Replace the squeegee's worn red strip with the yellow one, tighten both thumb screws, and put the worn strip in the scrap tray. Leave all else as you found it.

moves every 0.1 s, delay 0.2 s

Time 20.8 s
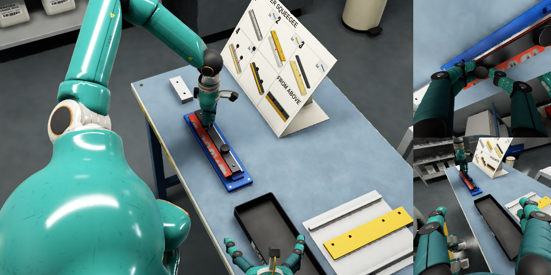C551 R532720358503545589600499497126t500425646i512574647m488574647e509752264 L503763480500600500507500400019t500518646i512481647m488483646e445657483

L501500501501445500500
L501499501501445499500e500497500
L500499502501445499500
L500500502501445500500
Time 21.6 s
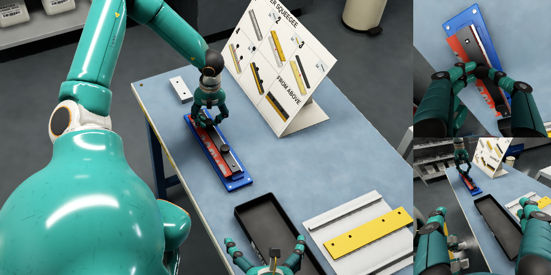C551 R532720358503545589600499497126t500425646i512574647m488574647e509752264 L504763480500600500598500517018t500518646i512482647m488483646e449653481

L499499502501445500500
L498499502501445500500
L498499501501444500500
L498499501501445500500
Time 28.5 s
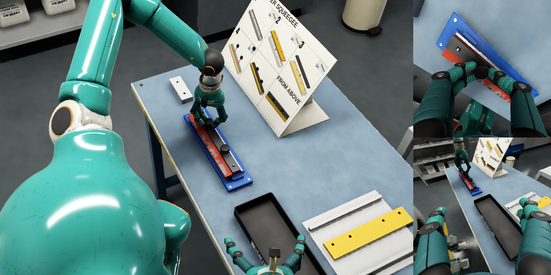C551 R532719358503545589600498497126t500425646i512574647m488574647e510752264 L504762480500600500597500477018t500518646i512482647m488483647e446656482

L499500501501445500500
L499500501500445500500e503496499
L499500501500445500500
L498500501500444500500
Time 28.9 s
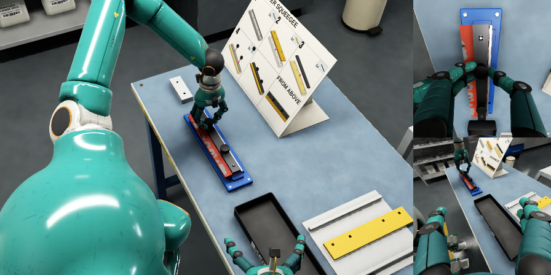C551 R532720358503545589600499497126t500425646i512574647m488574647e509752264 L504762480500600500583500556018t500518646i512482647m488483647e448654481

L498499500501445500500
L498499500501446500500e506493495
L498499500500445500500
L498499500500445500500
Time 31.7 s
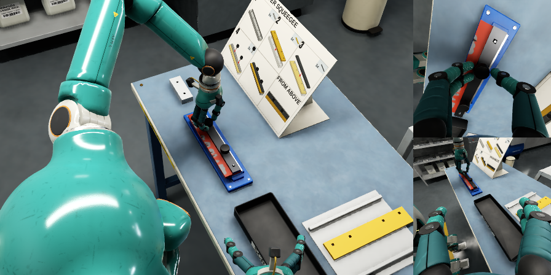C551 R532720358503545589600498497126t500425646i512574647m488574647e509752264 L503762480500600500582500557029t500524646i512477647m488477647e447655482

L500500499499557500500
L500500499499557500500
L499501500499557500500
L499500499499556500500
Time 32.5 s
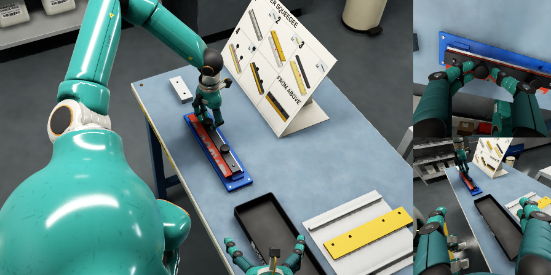C551 R532720358503545589600499497126t500425646i512574647m488574647e509752264 L503762480500600500553500415029t500524646i512477647m488477647e445657483

L499500500499557501500
L499500501500557501500
L500500501499557500500
L500500500499556500500
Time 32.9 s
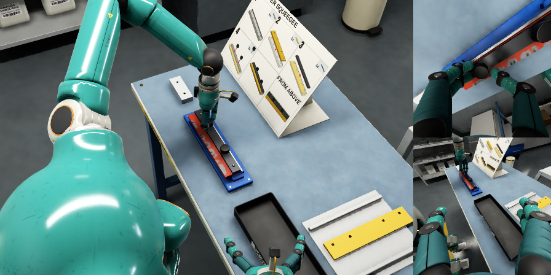C551 R532719358503545589600498497126t500425646i512574647m488574647e510752264 L503762480500600500469500405029t500524646i512477647m488477647e444658483

L500500501499557500500
L500500501500553500500
L500500500500533500500
hold
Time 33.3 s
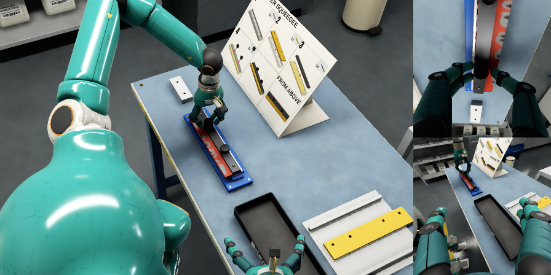C551 R532720358503545589600498497126t500425646i512574647m488574647e509752264 L503762480500600500405500469029t500524646i512477647m488477647e443659484

L500500500500502500500
hold
hold
L500500500500499500500t500495500i500505500m500504500
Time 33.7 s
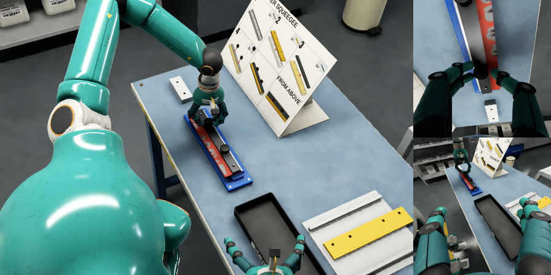C551 R532720358503545589600499497126t500425646i512574647m488574647e509752264 L503762480500600500402500480029t500524646i512477647m488477647e443659484

L500500500500498500500t500494500i500506500m500505500
L500500500500496500500t500494500i500506500m500505500
L500500500500494500500t500494500i500503500m500505500
L500500500500491500500t500495498i500504498m500503499
L500501500500484500500t500488495i500510496m500508497
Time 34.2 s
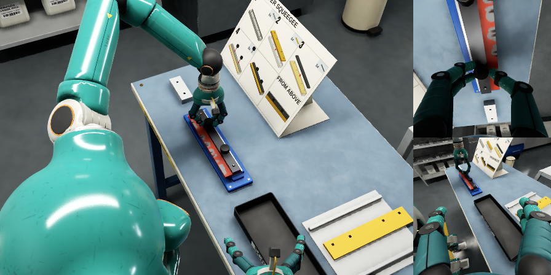C551 R532720358503545589600498497126t500425646i512574647m488574647e509752264 L503762480500600500403500477021t500520646i512481647m488481647e443659484

L500501500500468500500t500482491i500515494m500514494
L500500500500452500500t500481491i500516494m500514494
L500499500501445500500t500481491i500516494m500514495
L500499500501444500500
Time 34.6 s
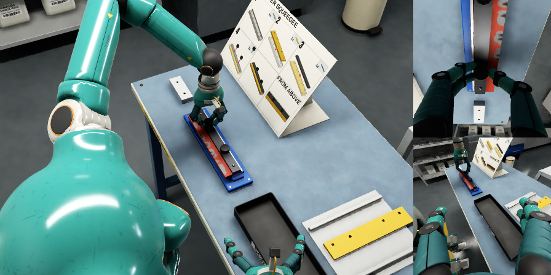C551 R532720358503545589600499497126t500425646i512574647m488574647e509752264 L503762480500600500419500441018t500517645i512482647m488482646e444658483

L500499500501444500500
L500499500501445500500e501498500
L500499501501444500500
L499499501500444500500
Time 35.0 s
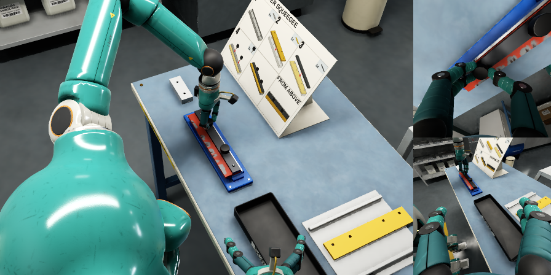C551 R532720358503545589600498497126t500425646i512574647m488574647e510752264 L503762480500600500491500400017t500517645i512483647m488483646e446656483

L499499501501444500500
L499499500501444500500
L499499500501444500500e502496499
L499499500501445500500
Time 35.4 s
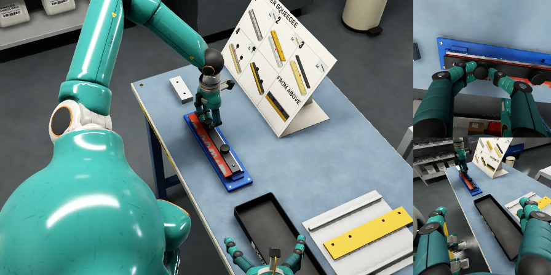C551 R532720358503545589600498497126t500425646i512574647m488574647e510752264 L504762480500600500569500427017t500518645i512483646m488483646e447654481

L499499500501444500500
L499499500500444500500
L499499500500444500500
L499499500501445500500
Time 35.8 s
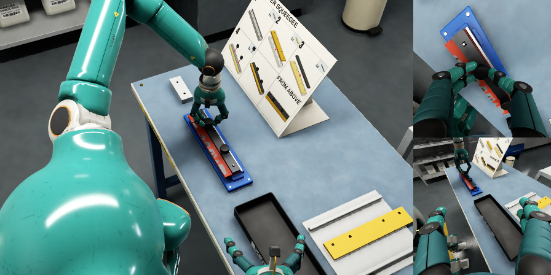C551 R532720358503545589600499497126t500425646i512574647m488574647e509752264 L504762480500600500600500504017t500518645i512483646m488483646e449652480

L499499500501445500500e508492494
L499500500500444500500
L499500500500444500500
L499500500501444500500
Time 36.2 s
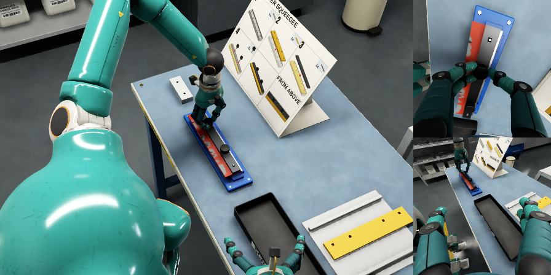C551 R532719358503545589600498497126t500425646i512574647m488574647e509752264 L504762480500600500563500577017t500518645i512483646m488483646e453649477

L499499500501446500500e508493493
L499499500501447499500e500499499
L499499501500447499500e499498499
L499498501500446500500e501497498
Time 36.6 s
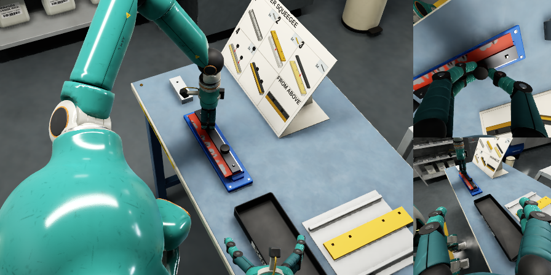C551 R532720358503545589600499497126t500425646i512574647m488574647e509752264 L503762480500600501485499599017t500517645i512483646m488483646e456645474

L500497500501446500500
L500496500501447500500
L499498500500464500500
L500499501500486500500
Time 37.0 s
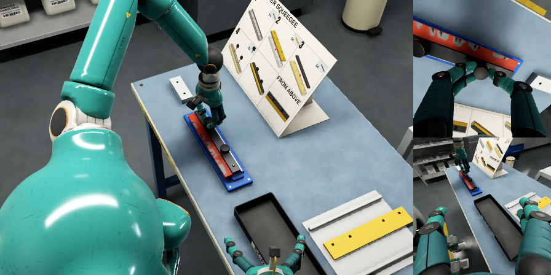C551 R532719358503545589600498497126t500425646i512574647m488574647e509752264 L503761480500600500417500556017t500517645i512483646m488483646e460642471

hold
hold
L500497500500508500500e489503507
L500495500500516500500e481506512
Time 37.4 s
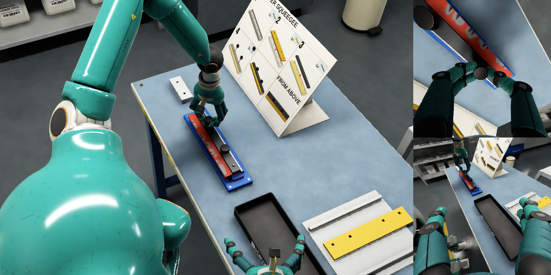C551 R532720358503545589600499497126t500425646i512574647m488574647e509752264 L503761481500600500407500536017t500517645i512483646m488483646e461642470

L500493500500518500500e483505510
L500491500500518500500e487501505
L501487500500518500500
L500488500500518500500
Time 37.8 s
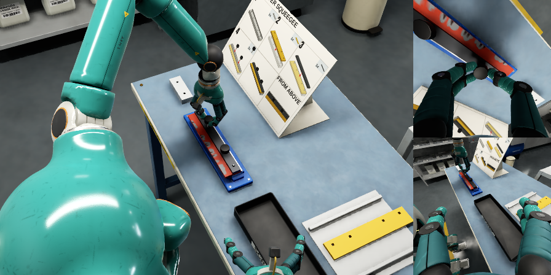C551 R532720358503545589600499497126t500425646i512574647m488574647e509752264 L503759481500600500415500553017t500517645i512483646m488483646e455644473

L500487500500518500500
L499487503500519501500
L492492518500523501500
L485498534500528500500
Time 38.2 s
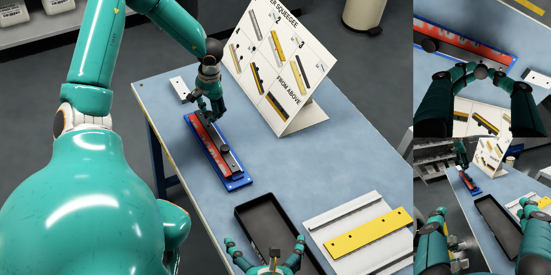C551 R532719358503545589600498497126t500425646i512574647m488574647e509752264 L503752481500600500436500577017t500517645i512483646m488483646e448643475

L480501542499531500500
L479501545499534501500
L479500545500534501500
L479500544500534500500
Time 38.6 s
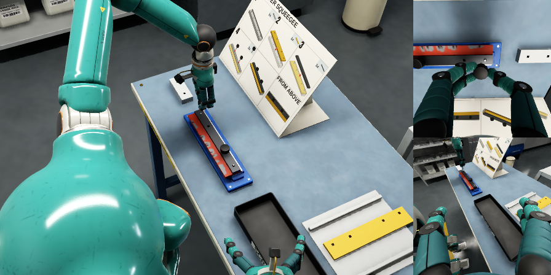C551 R532719358503545589600498497126t500425646i512574647m488574647e509752264 L496751496500600500474500597017t500517645i512483646m488483646e436651481

L479500544500534500500
L478500545500534500500
L479501546500534500500
L480503544501534500500
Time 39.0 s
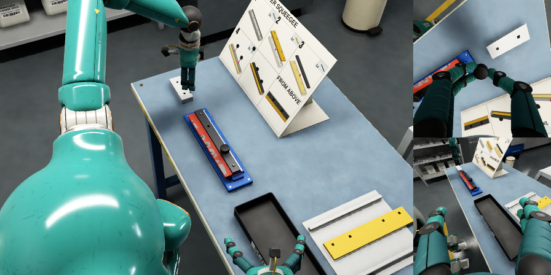C551 R532720358503545589600499497126t500425646i512574647m488574647e509752264 L487752516500600499526501597017t500517645i512483646m488483646e432654483

L483510535501530501500
L489516525501524501500
L494518514500518500500
L498515506500512500500
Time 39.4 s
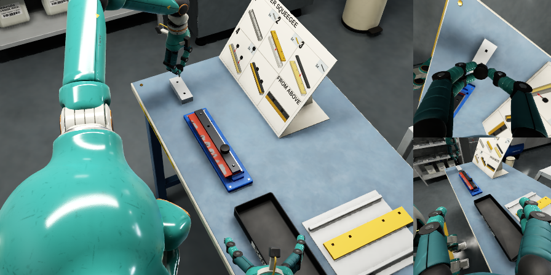C551 R532720358503545589600498497126t500425646i512574647m488574647e509752264 L478755533500600500567500574017t500517645i512483646m488483646e430665487

L500508501501506500500
hold
Lt500482492m500515494
hold
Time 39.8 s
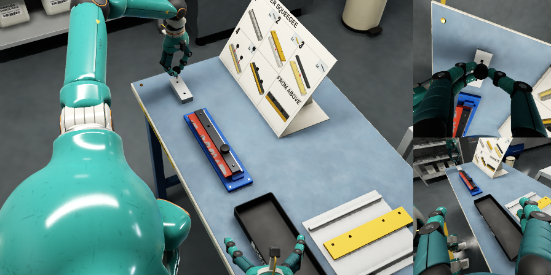C551 R532719358503545589600498497126t500425646i512574647m488574647e509752264 L477760535500600500577500563017t500517645i512483646m488483646e430668488

hold
L500501501
L500503502
L500504502
L500505501
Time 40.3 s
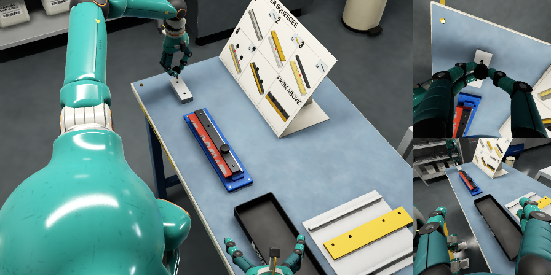C551 R532720358503545589600498497126t500425646i512574647m488574647e509752264 L477760535500600500577500564017t500517645i512483646m488483646e429669488

L500506500
L500506500
L500505500
L500505500
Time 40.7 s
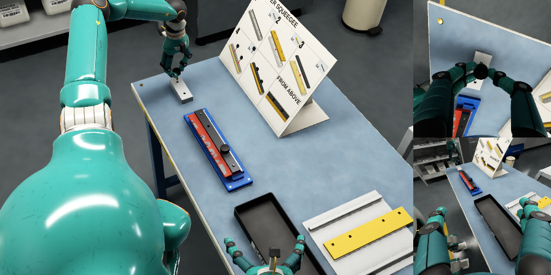C551 R532720358503545589600498497126t500425646i512574647m488574647e509752264 L477763536500600500577500564017t500517645i512483646m488483646e429671488

L500506500
L500506500
L499500500
hold
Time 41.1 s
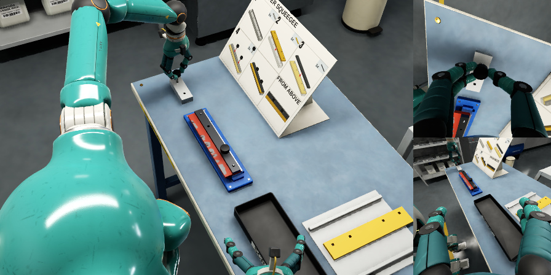C551 R532719358503545589600498497126t500425646i512574647m488574647e509752264 L477764536500600500577500564017t500517645i512483646m488483646e429673489

hold
L500500500
hold
hold
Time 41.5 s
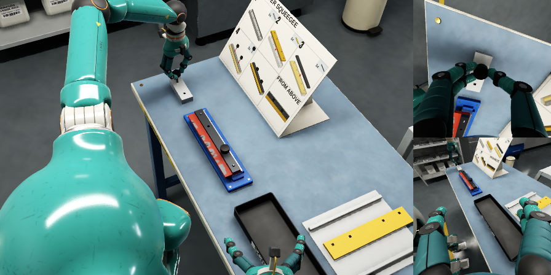C551 R532720358503545589600499497126t500425646i512574647m488574647e509752264 L477764536500600500577500564017t500517645i512483646m488483646e429672489

L500501500t500476489i500519492m500518492
Lt500475488i500520492m500519492
L500502500m500520492
hold
L500503500
hold
L500502500
L499501500
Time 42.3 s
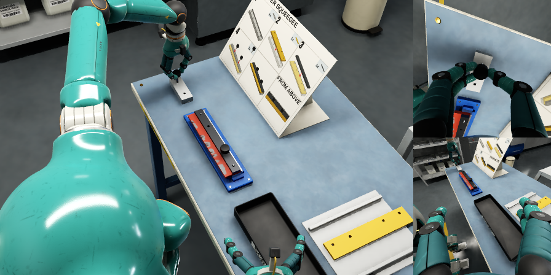C551 R532720358503545589600498497126t500425646i512574647m488574647e509752264 L477764536500600500577500564017t500517645i512483646m488483646e429672489

hold
L500500501
L501499501
L501500500
L501502500
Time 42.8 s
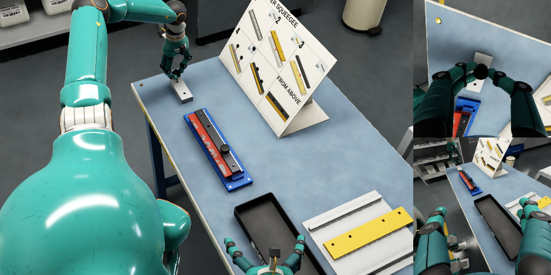C551 R532720358503545589600499497126t500425646i512574647m488574647e509752264 L477764536500600500577500564017t500517645i512483646m488483646e429672489

L500503500
L500503500
hold
L499502499
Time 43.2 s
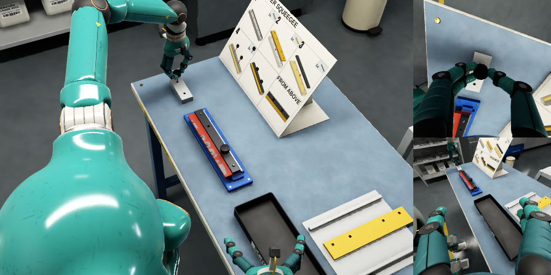C551 R532719358503545589600498497126t500425646i512574647m488574647e509752264 L477764536500600500577500564017t500517645i512483646m488483646e429673489

L499501498
L500501499
L499500499
L498500499
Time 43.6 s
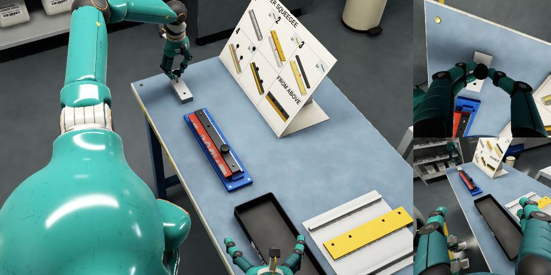C551 R532720358503545589600499497126t500425646i512574647m488574647e509752264 L477764536500600500577500564017t500517645i512483646m488483646e429672489

L499501499
hold
L500503500
hold
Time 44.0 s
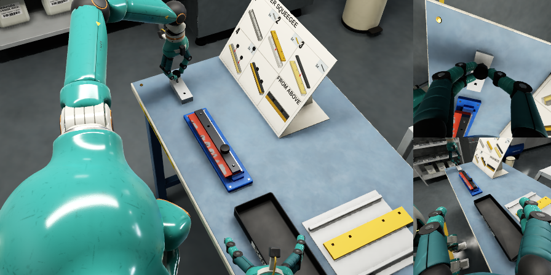C551 R532719358503545589600498497126t500425646i512574647m488574647e509752264 L477764535500600500577500564017t500517645i512483646m488483646e429671488

L500502500
hold
L500502499
hold
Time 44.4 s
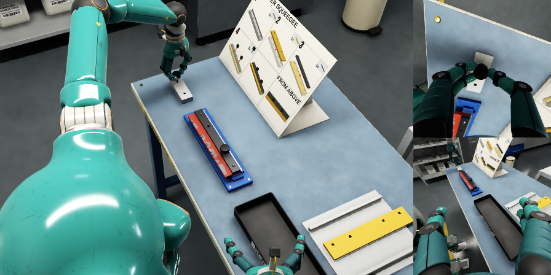C551 R532720358503545589600498497126t500425646i512574647m488574647e509752264 L477765535500600500577500564017t500517645i512483646m488483646e429672489

L500503500
L500503500
L500503500500500499500
L500503500
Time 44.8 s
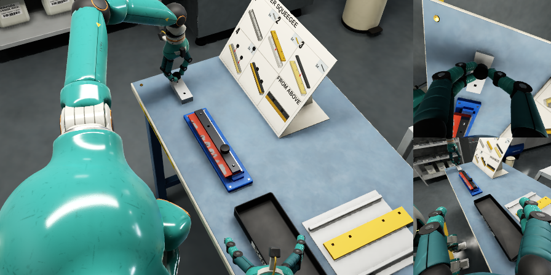C551 R532720358503545589600498497126t500425646i512574647m488574647e509752264 L477766535500600500577500564017t500517645i512483646m488483646e429673489

L499502500
L500502500
L500503500
L500503500
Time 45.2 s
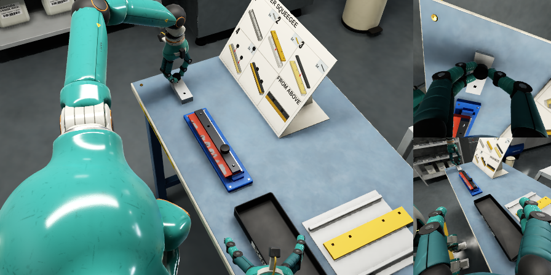C551 R532719358503545589600498497126t500425646i512574647m488574647e509752264 L477767535501600500577499564017t500517645i512483646m488483646e429674489

L500503500
L500503500
L500503500
L500503500
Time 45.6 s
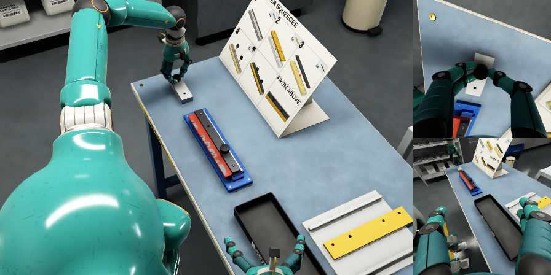C551 R532719358503545589600498497126t500425646i512574647m488574647e509752264 L477768535501600500577499564017t500517645i512483646m488483646e429675489

L499504500
hold
hold
L500503500
hold
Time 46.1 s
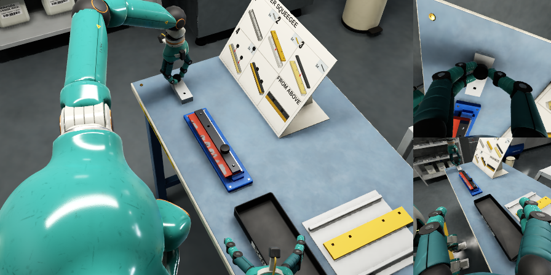C551 R532720358503545589600499497126t500425646i512574647m488574647e509752264 L477768535501600500577499564017t500517645i512483646m488483646e429675489

hold
L500500500
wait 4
Lt500482493i500515495m500515495
Lt500495499i500504499m500504499
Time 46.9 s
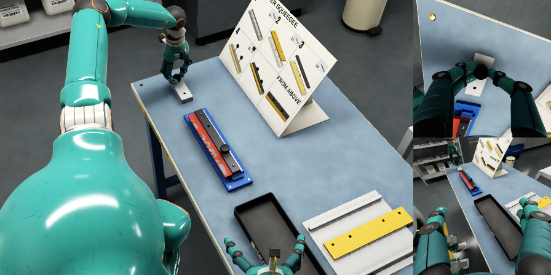C551 R532719358503545589600498497126t500425646i512574647m488574647e509752264 L477768535501600500577499564017t500517645i512483646m488483646e429675489

Lt500501500i500499500m500499500
Lt500502500i500498500m500498500
Lt500503500i500497500m500497500
Lt500504500i500495500m500496500
Lt500514500i500486500m500486500
